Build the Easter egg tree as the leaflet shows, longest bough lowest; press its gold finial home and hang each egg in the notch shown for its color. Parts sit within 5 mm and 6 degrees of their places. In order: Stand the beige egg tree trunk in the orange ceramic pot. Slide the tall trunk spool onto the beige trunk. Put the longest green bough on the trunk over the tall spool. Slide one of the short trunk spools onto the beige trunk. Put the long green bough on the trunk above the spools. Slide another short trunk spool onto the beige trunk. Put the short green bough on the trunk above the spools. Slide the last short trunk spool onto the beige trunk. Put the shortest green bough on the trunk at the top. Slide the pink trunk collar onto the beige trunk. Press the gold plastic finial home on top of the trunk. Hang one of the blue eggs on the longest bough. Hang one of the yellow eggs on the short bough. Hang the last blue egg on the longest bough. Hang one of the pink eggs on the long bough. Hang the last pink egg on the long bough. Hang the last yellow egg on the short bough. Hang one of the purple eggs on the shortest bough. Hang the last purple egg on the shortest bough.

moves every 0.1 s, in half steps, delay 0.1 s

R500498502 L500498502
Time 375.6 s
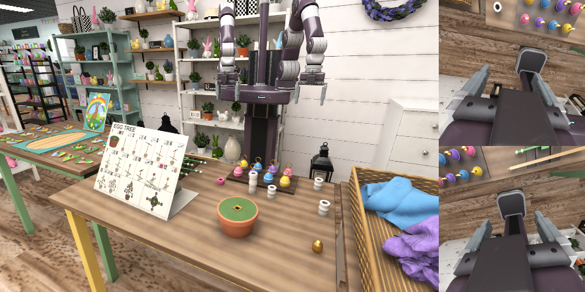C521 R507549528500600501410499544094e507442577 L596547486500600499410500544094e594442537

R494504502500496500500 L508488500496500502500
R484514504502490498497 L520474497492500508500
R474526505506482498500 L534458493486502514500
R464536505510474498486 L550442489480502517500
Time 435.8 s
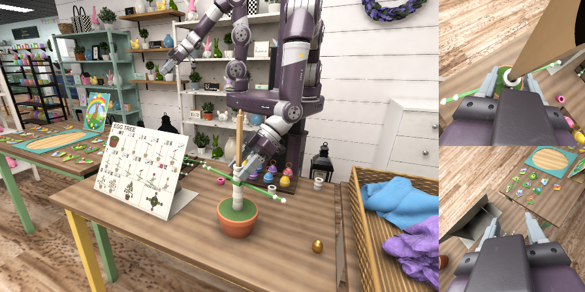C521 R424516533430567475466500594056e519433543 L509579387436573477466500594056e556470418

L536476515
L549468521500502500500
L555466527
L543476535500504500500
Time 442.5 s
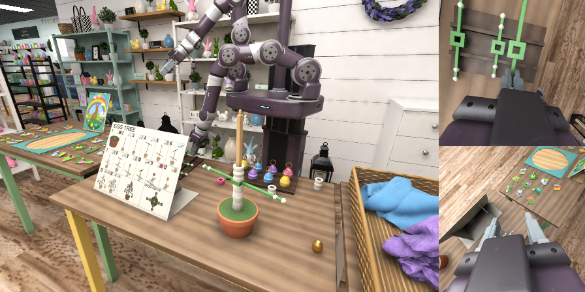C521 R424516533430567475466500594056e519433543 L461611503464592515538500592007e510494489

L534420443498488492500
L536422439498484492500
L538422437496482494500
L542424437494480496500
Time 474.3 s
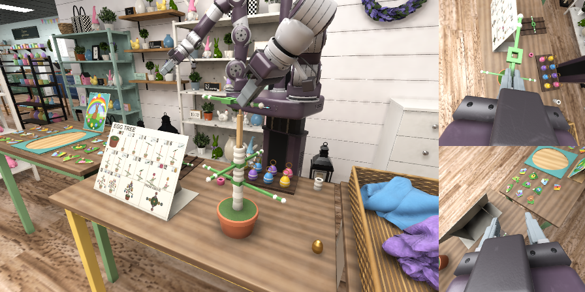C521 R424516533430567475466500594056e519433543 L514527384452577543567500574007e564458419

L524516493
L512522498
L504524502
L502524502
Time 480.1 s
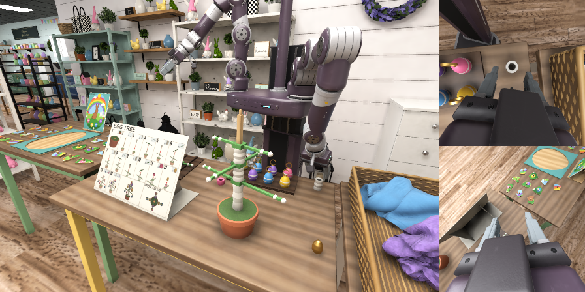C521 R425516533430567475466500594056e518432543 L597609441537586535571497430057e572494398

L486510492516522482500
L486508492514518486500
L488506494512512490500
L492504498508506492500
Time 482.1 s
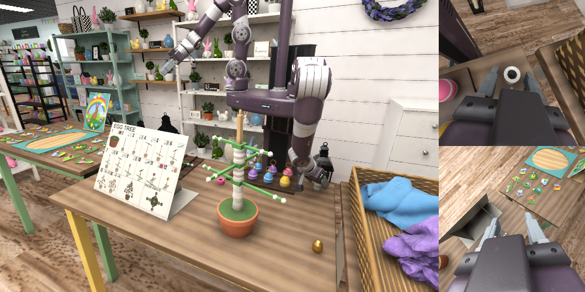C521 R425516533430567475466500594056e518432543 L601623444557572539557500418057e561517399

L504502502
hold
hold
L500500502500502500460
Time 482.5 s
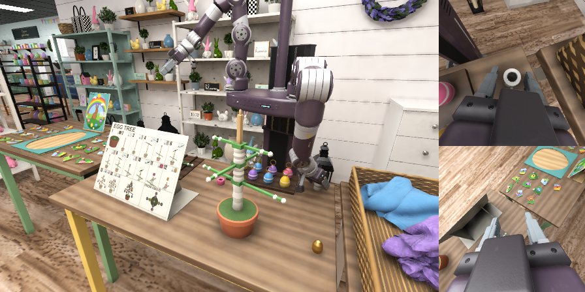C521 R425516533430567475466500594056e518432543 L602624445557572539556500417057e562518398

L500500502500502500460
L500498500500500500460
L500498500500500500467
L502496502
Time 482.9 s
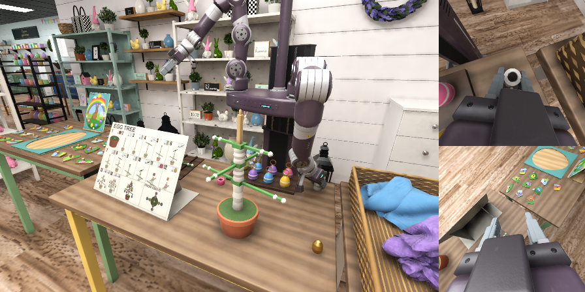C521 R425516533430567475466500594056e518432543 L602624445558572539556500417033e561518399

L502478502
L500458500498498502500
L494444500498496504500
L490440502498494506500
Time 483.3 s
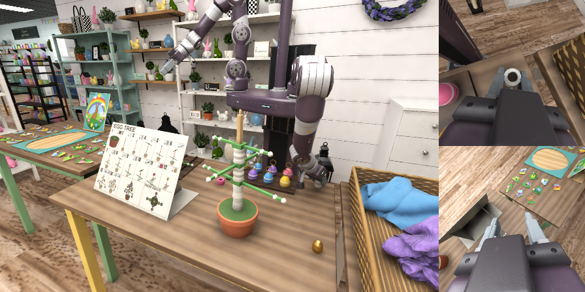C521 R425516533430567475466500594056e518432543 L602619445557573538556500417033e562513398

L484452500496488510500
L478468497494484514500
L470480495492480518500
L464484493489476522500
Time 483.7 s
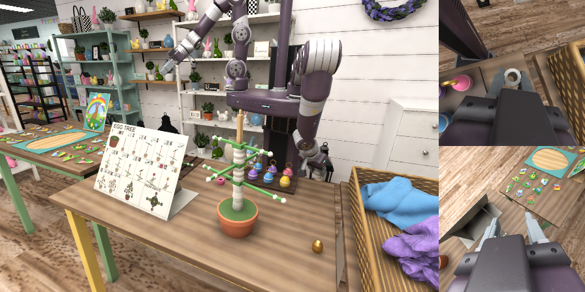C521 R425516533430567475466500594056e518432543 L598609444548578539562501422033e564499399

L460484491487474526500
L460484491487474526500
L458484487487474524500
L454484483487474522500
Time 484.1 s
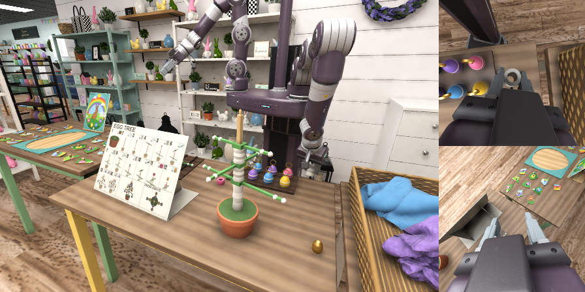C521 R425516533430567475466500594056e518432543 L590605442526589539575507434033e571488400

L451482477487472522500
L445480471489470522500
L441478464489468520500
L439474458491468520500
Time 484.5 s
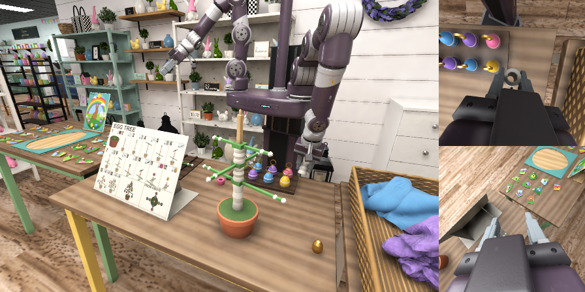C521 R425516533430567475466500594056e518432543 L579601436504594533586514450033e574479403

L437468454494468518500
L437460452496466516500
L435450448496464514500
L435440446496464512500
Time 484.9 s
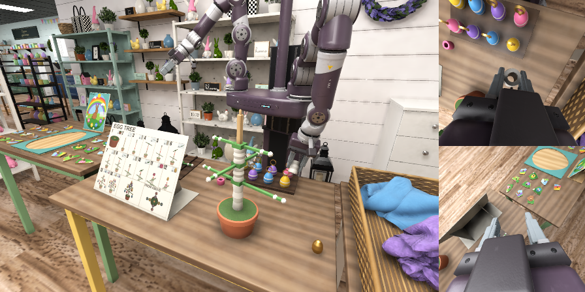C521 R425516533430567475466500594056e518432543 L565594427485595526593523471033e573470407

L437430448500466510500e489442554
L443420450502466506500
L451412459506468504500
L455408463508472502500
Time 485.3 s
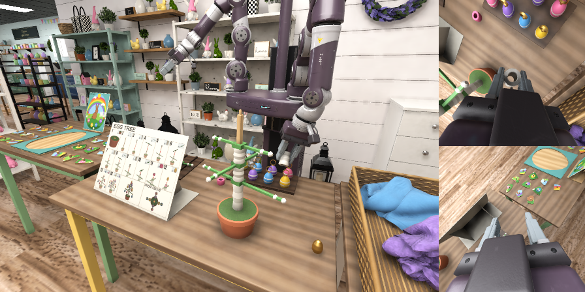C521 R425516533430567475466500594056e519433543 L551579415473594519596528497033e571457419

L459404467510474498500
L463402471512474496500
L467400475514474496500
L467400479516476494500
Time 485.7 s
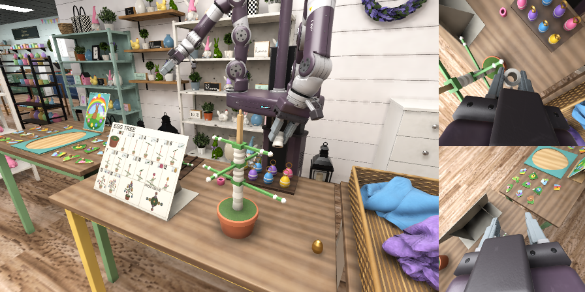C521 R425516533430567475466500594056e519433543 L542558408470593519594527519033e571446432

L464400481520476495500
L460404481524474495500
L457416479526474497500
L453430479528476499500
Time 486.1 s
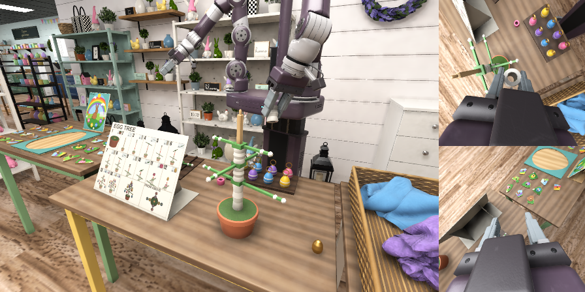C521 R425516533430567475466500594056e519433543 L534537404469592526590518540033e571442440

L449444477528476503500
L445458475528474505500
L441470472528472507500
L439482470526474509500
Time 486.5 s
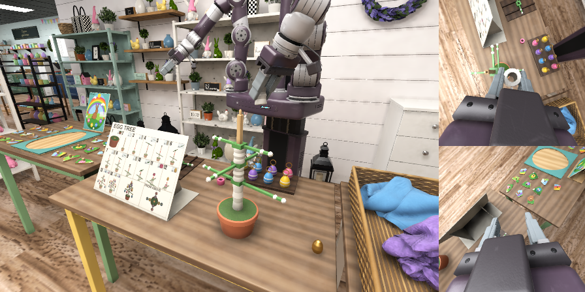C521 R425516533430567475466500594056e519433543 L523524399463585538580508559033e568446434

L443490470522476511500
L449492475518478510500
L462494483512484508500
L478498489506490506500
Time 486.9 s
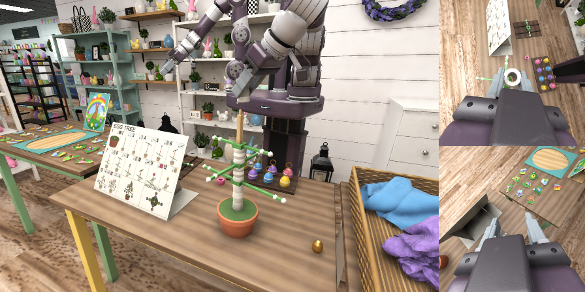C521 R424516533430567475466500594056e519433543 L511521392451575545568500573033e564453426

L490498496
hold
hold
L500498502
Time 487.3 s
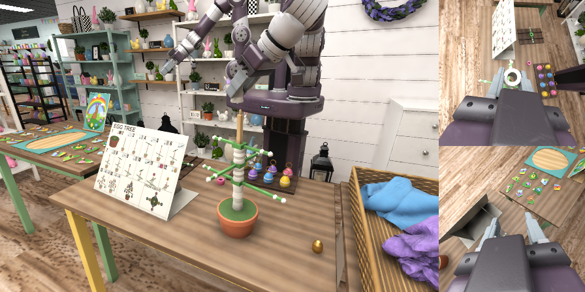C521 R424516533430567475466500594056e519433543 L508521391448573545565500576033e563455424

hold
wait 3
L510508500
L516518498
L514522498
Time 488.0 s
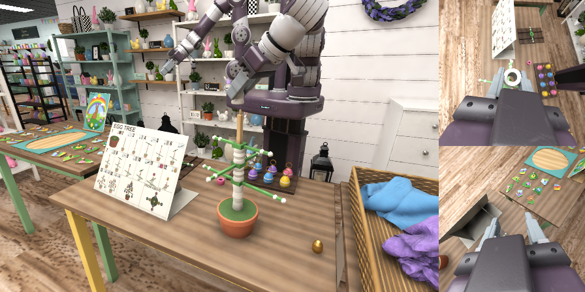C521 R424516533430567475466500594056e519433543 L509522390447572545565500576033e563455424

L510524500
L504524502
L502522502
L502518502500500500500
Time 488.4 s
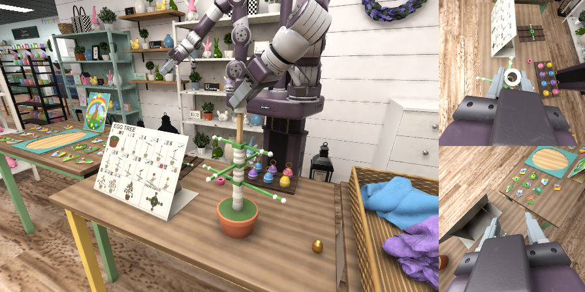C521 R425516533430567475466500594056e519433543 L510528390448572545565500576033e563456422

L502514502
L502508502
hold
hold
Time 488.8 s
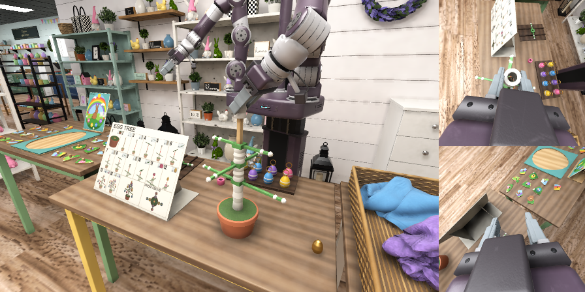C521 R424516533430567475466500594056e519433543 L510531390447572545565500576033e563458421

hold
L500514502
L500530502
L502546502
L502556502
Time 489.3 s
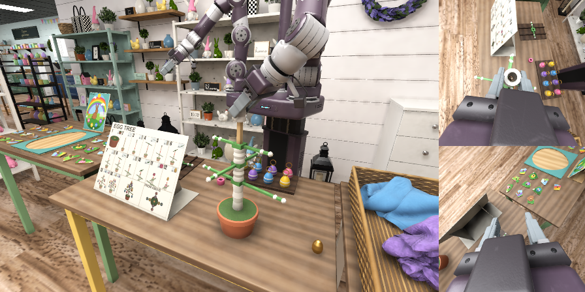C521 R424516533430567475466500594056e519433543 L510535390448572545565500576033e562459419

L502552502
L502540502
L502528502
L502520502
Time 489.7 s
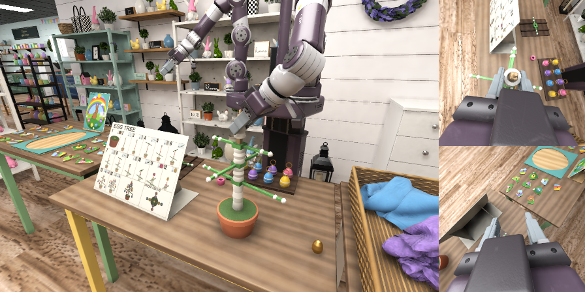C521 R424516533430567475466500594056e519433543 L510546390447572545565500576033e561464416

L502512502
L500506500500500500523
L500502502
hold
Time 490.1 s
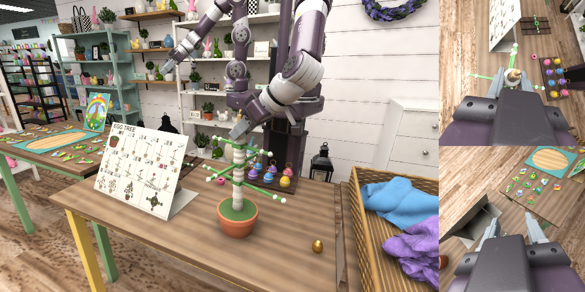C521 R425516533430567475466500594056e519433543 L510550390447572545565500576044e560466414

L502498502
hold
hold
R502520500498500498500 L514488490
R504544498498502496500 L529476477
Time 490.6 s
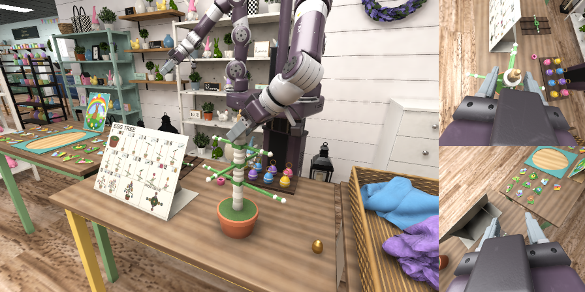C521 R424516533430567475466500594056e519433543 L510550390448572545565500576056e560466414

R504570494498502494500 L541468467500498500500
R508590490496504492500 L549464463
R510598486494506492500e426530500 L539464471500494502500
R514602482496508494500e416534494 L527468481502488504500
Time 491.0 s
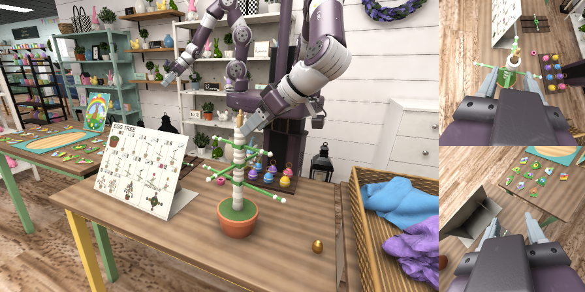C521 R425533531433570475469505595056e508437544 L519542382447572544564500577056e566465413

R515600480498512496500 L512470490502480506500
R519600478500516496500 L506470498502474508500
R523598475500518496500 L504468502502470508500
R527596469500522496500 L504468500502466510500
